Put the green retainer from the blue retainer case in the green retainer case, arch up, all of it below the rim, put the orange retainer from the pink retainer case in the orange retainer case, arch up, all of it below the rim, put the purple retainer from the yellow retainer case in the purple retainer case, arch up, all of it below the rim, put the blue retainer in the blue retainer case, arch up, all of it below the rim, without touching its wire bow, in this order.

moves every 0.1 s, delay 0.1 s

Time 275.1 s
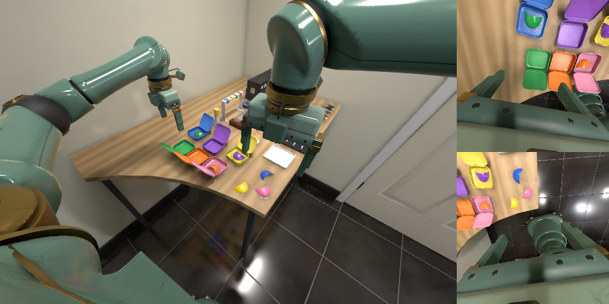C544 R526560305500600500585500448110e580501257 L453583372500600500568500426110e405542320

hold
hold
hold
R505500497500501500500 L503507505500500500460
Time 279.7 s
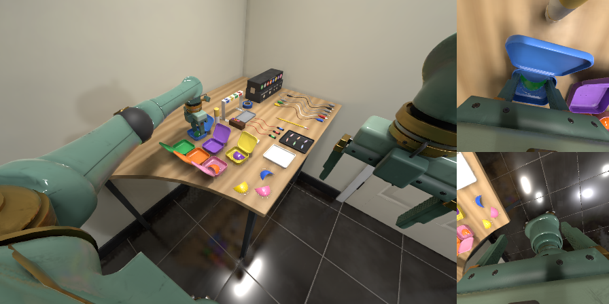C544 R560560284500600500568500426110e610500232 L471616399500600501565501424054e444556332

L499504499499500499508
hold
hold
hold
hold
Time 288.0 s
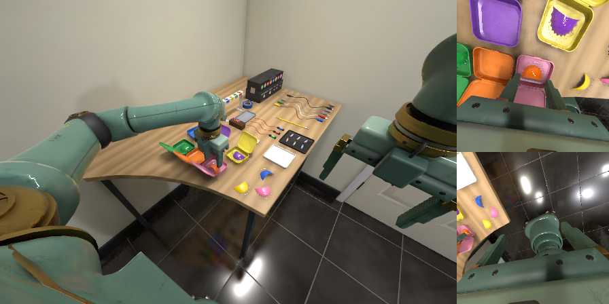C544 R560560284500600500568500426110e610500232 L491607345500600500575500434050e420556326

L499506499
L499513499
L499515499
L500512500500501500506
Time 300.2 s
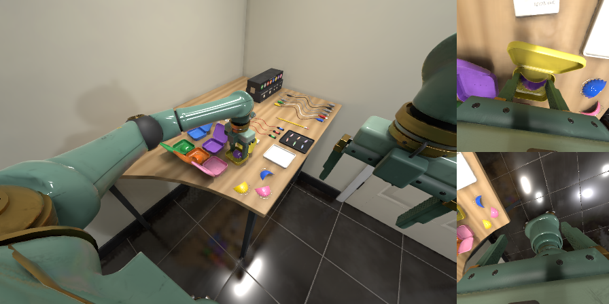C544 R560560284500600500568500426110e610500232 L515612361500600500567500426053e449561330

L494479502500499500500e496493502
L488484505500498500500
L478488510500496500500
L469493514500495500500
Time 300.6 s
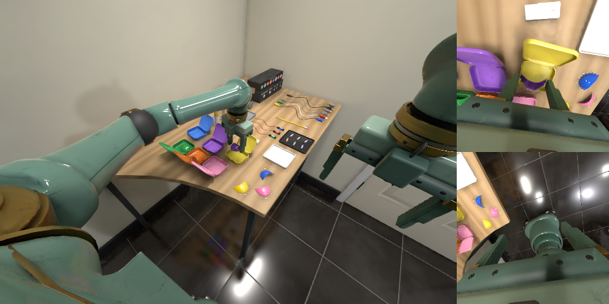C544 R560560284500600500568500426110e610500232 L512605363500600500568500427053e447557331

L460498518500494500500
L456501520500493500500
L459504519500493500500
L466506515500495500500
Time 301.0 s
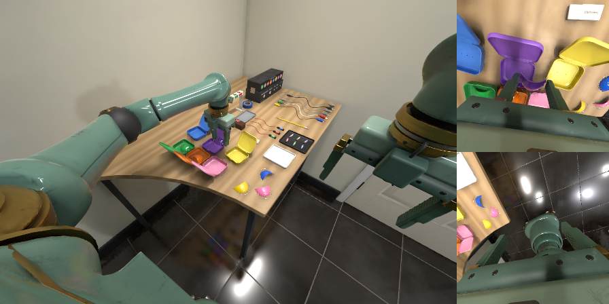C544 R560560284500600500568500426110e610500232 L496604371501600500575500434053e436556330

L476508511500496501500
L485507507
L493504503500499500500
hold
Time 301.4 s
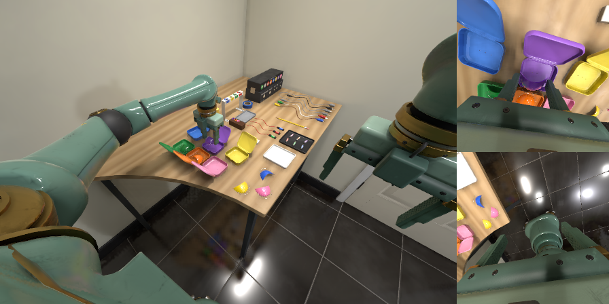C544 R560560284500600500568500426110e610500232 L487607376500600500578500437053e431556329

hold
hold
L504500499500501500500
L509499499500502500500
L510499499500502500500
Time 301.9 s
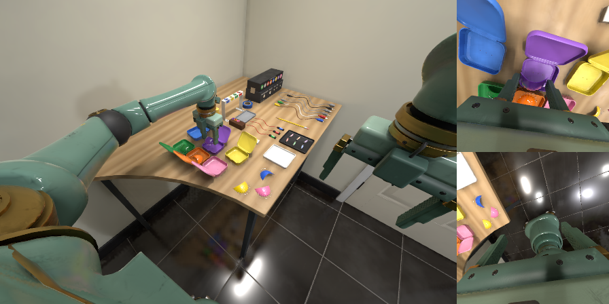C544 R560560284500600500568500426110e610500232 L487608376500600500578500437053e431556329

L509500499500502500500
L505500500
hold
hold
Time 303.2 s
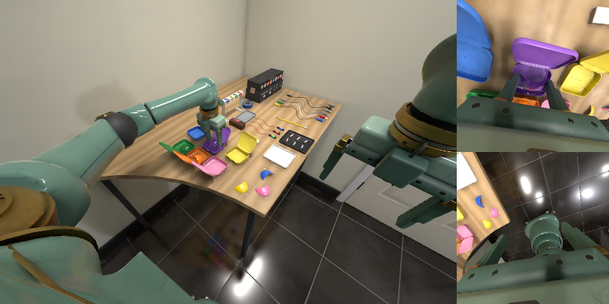C544 R560560284500600500568500426110e610500232 L491611375506600495576492435053e433558329

L498505501
L499505500501500501500
L500504499502500503500
L500504499503500504500
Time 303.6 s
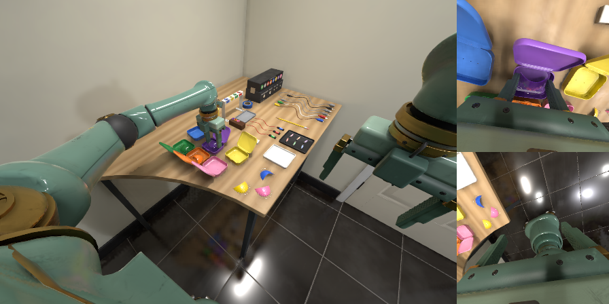C544 R560560284500600500568500426110e610500232 L490613376506600496576493435053e433559329

L500504499504500504500
L500504499
L500503499501500501506
L500502500500500501500
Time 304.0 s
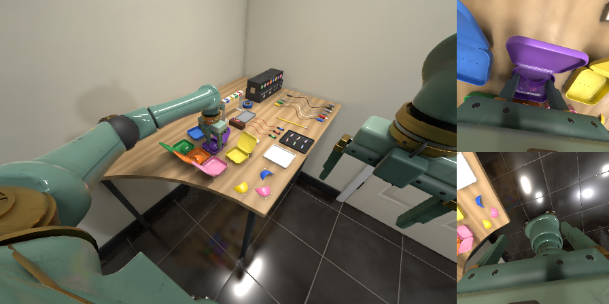C544 R560560284500600500568500426110e610500232 L491615376501600500576499435053e434560329

hold
hold
L499501500500500500497
hold
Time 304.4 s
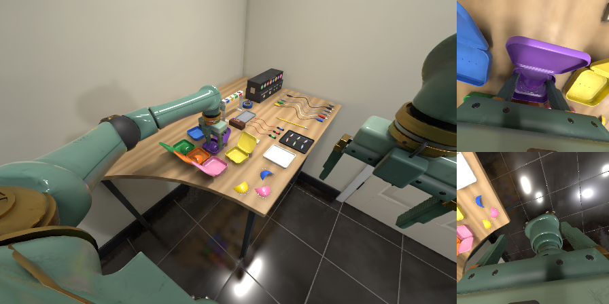C544 R560560284500600500568500426110e610500232 L491615376500600500576500435057e434560329

hold
hold
hold
hold
L500493499
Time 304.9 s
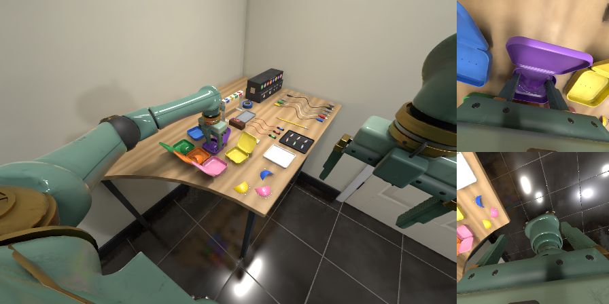C544 R560560284500600500568500426110e610500232 L491616376500600500576500435054e434560329

L500487499
L500481500
L501478499
L504481496500497500500
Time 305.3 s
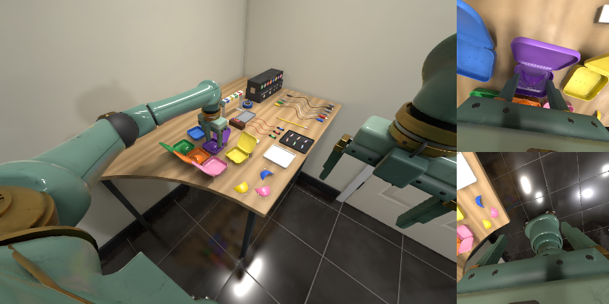C544 R560560284500600500568500426110e610500232 L491610376500600500576500435054e434558329

L510486492500493500506
L518491485499487500500
L525494480499481500500
L531497475500476500500
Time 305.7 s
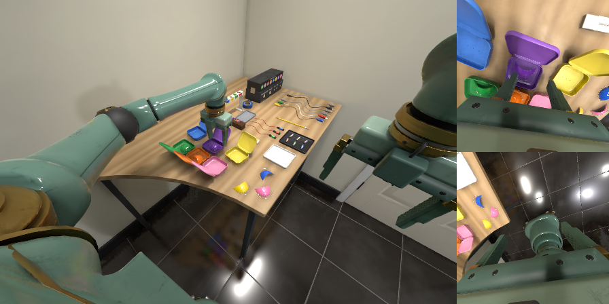C544 R560560284500600500568500426110e610500232 L496605371500600500584500446060e435555330

L535499472500474500500
L538500470499472500500
L538501470499472500500
L538502470499472500500
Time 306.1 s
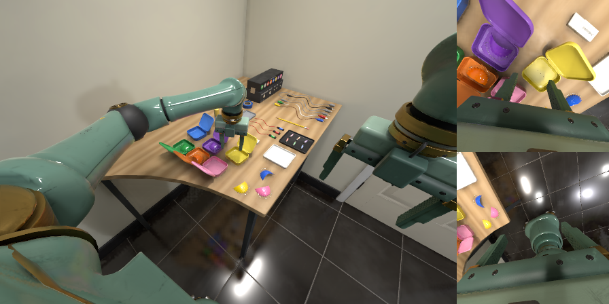C544 R560560284500600500568500426110e610500232 L511604359500600500598500482060e441554332

L537502470500472500500
L538502469500471500500
L537502470500472500500e530499499
L532502474499475500500e527501498
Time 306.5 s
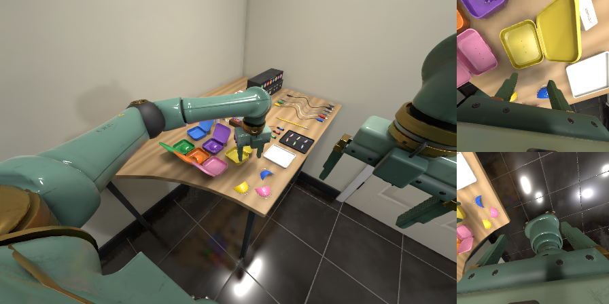C544 R560560284500600500568500426110e610500232 L526606347500600501597500523060e453552333

L526502479499480500500
L518502485500486500500
L511501490500491499500
L505500495
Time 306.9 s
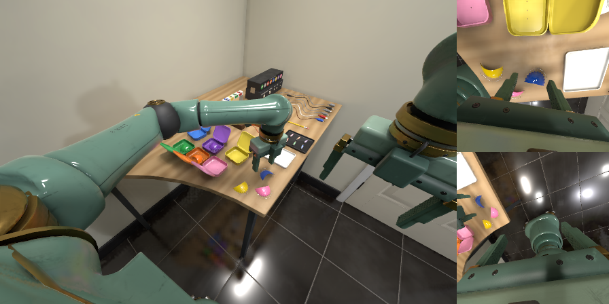C544 R560560284500600500568500426110e610500232 L536607338499600500588500548060e463552332

L501500499500499500500
L500500500
hold
hold
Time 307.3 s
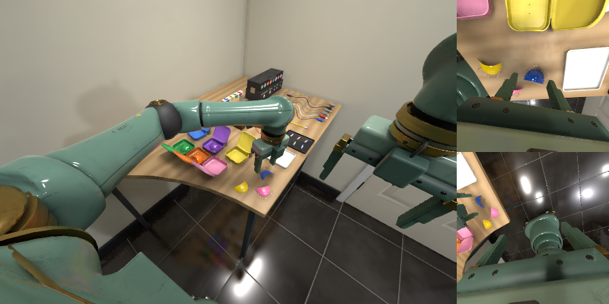C544 R560560284500600500568500426110e610500232 L537607338500600500587500550060e464552331

L503499498500501500500
L506499497500503500500
L508499497500503500500
L506499497500502499500
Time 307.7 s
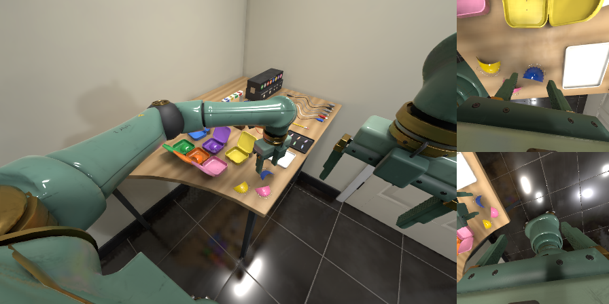C544 R560560284500600500568500426110e610500232 L539607337500600500588500548060e465552331

L503499498
L501500499500501500500
hold
hold
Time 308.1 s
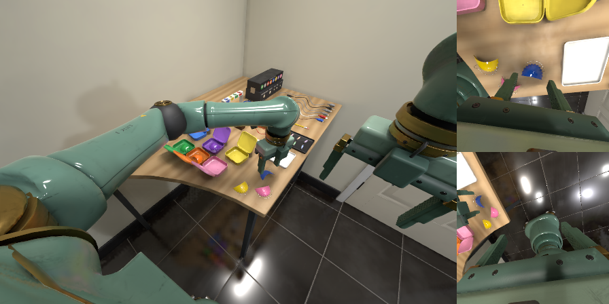C544 R560560284500600500568500426110e610500232 L540607337500600500589500546060e467552331

L500506499
L500513498
L500517498
L500515499
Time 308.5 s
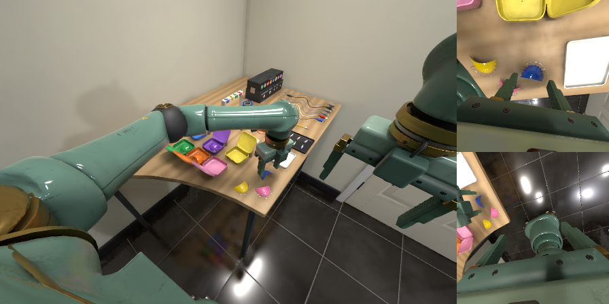C544 R560560284500600500568500426110e610500232 L540610336500600500589500546060e467554330

L500511500
L500508500
L500505500
L500504499
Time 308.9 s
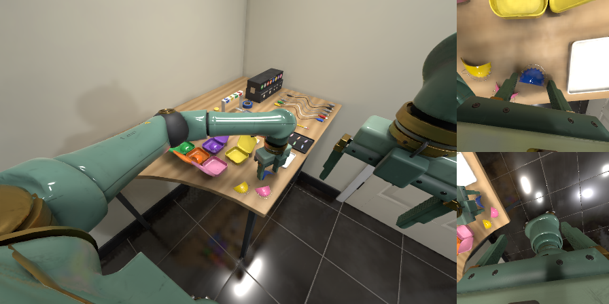C544 R560560284500600500568500426110e610500232 L540615336500600500589500546060e467557329

L499503499
L499502500
hold
hold
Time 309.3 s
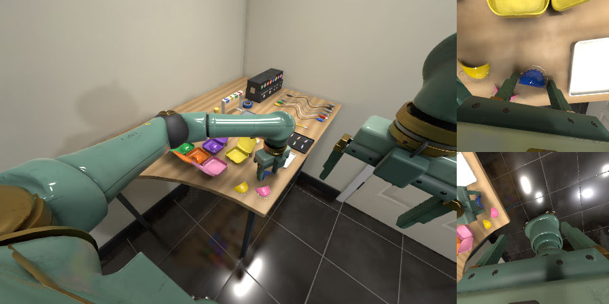C544 R560560284500600500568500426110e610500232 L540616336500600500589500546060e467557329

L500499499500500500497
L500499499500500500496
hold
L500500500501500500497
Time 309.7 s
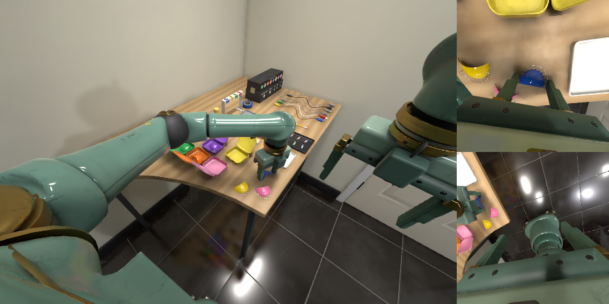C544 R560560284500600500568500426110e610500232 L540616336500600500589500546056e467557329

hold
hold
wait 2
L499491499500500500497
L500483499
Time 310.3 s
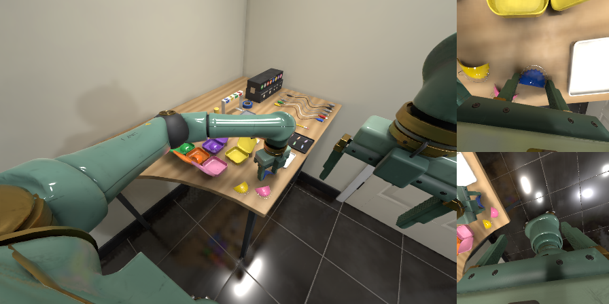C544 R560560284500600500568500426110e610500232 L540616336500600500589500546054e467557329

L500477500
L499477500500501500500
L495481503499503500500
L489485507499505500500
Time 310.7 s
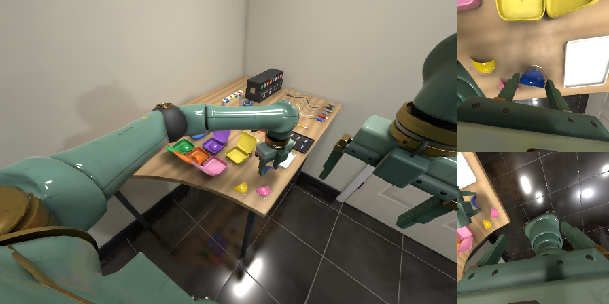C544 R560560284500600500568500426110e610500232 L540608336500600501589500546054e467553331

L480490514500509500500
L473493520500513500500
L465496525500517500500
L460497529500519500500
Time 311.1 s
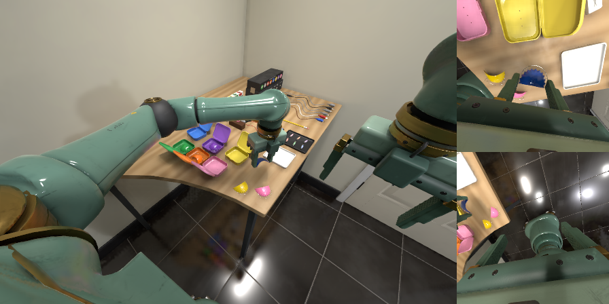C544 R560560284500600500568500426110e610500232 L533604342500600500594500534054e460551332

L458499530500520500500
L458500531500520500500e469507498
L458501531501520500500
L458502530501520500500
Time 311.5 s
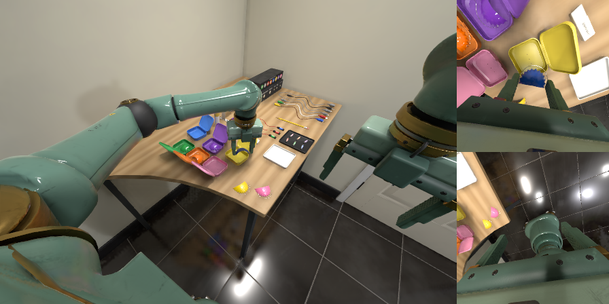C544 R560560284500600500568500426110e610500232 L516603355500600500600500506054e446552332

L458501530501520500500
L458501530500520500500
L458502530500520500500
L458503530501520500500
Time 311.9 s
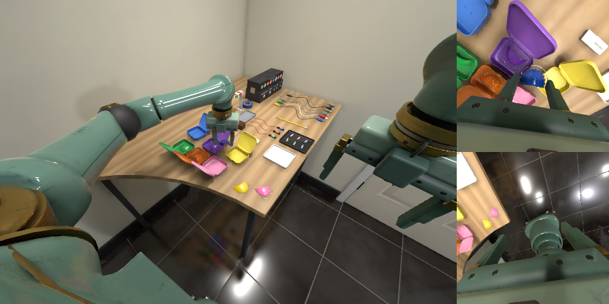C544 R560560284500600500568500426110e610500232 L499604368500600500597499477054e436554331

L458503530501520500500
L458502530501520500500
L459502530501520500500
L459503530501519501500
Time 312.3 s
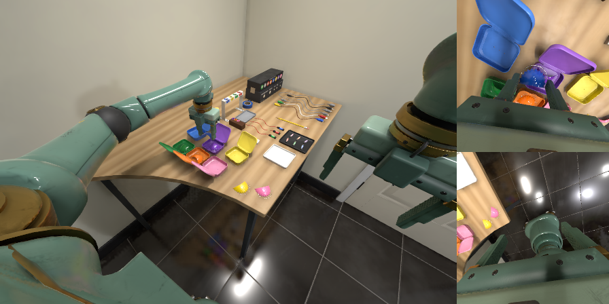C544 R560560284500600500568500426110e610500232 L481606381501600499586499450054e430554329

L464503526501517501500
L471502521501514500500
L480501514501510500500
L488501509501507500500
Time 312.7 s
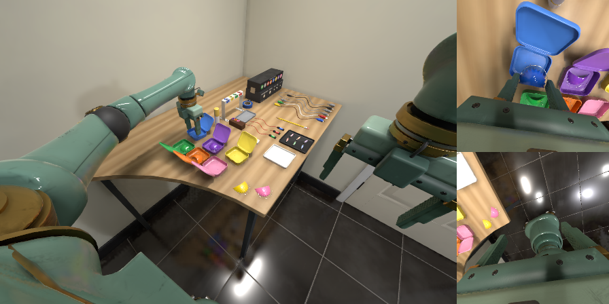C544 R560560284500600500568500426110e610500232 L466607393501600499571499430054e430554330

L495500504
hold
hold
hold
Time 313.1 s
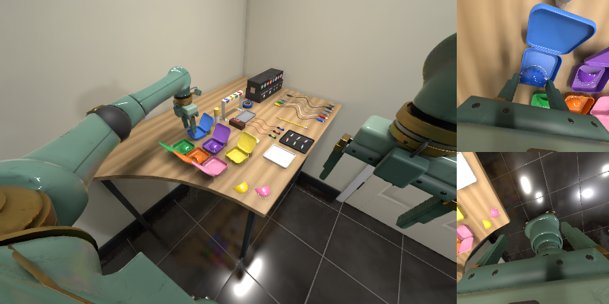C544 R560560284500600500568500426110e610500232 L463607395501600500567499426054e431554330

hold
hold
L501499500
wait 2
L500500500
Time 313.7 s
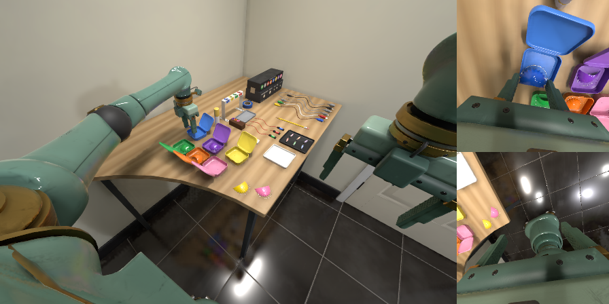C544 R560560284500600500568500426110e610500232 L463607396500600500567500426054e431554330

hold
hold
L505499500500501500500
L509499500500502500500
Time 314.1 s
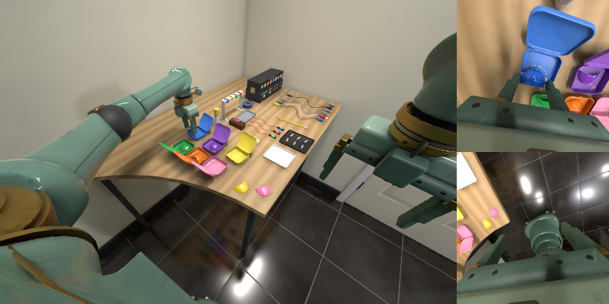C544 R560560284500600500568500426110e610500232 L463607396500600500567500426054e432554330

L510499500500502500500
L509499500500502500500
hold
L502499499
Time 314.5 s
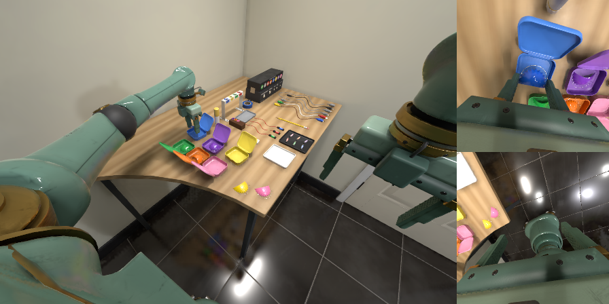C544 R560560284500600500568500426110e610500232 L467607396500600500565499424054e435554331

L500499499501500500500
hold
hold
hold
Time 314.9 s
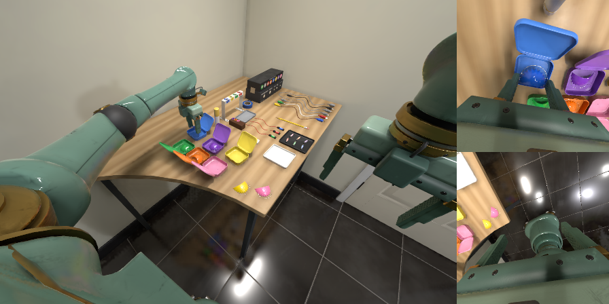C544 R560560284500600500568500426110e610500232 L468607396500600500564500424054e434554331

L500502500498500499500
L500504500497500497500
L501505500496500497500
L501505499497500497500
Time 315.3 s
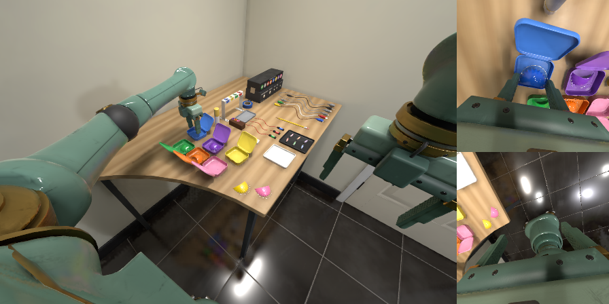C544 R560560284500600500568500426110e610500232 L468608396502600498564497424054e436554331

L501505500498500498500
L499505500499500499500
L499504501
L498505501
